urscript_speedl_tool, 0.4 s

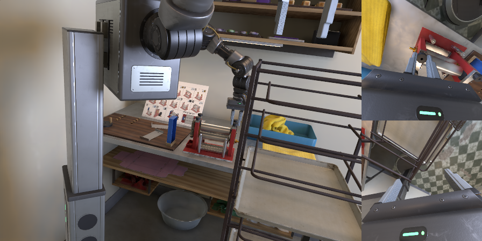R 267 -28 637, 0 100 0, 45 0 -89, 110. L 315 406 1256, 0 100 0, -100 0 10, 24. Base. Camera 1423, 3 32 95, 99 -10 0

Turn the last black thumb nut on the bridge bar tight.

speedl(in_tool([0.000, 0.000, 0.000, 0.00, 0.00, 0.00]), a=5) # right
rq_move(0) # right
speedl(in_tool([0.002, 0.002, 0.000, 0.00, 0.00, 0.01]), a=5) # left
rq_move(165) # left
set_base([0.000, 0.000, 0.000])
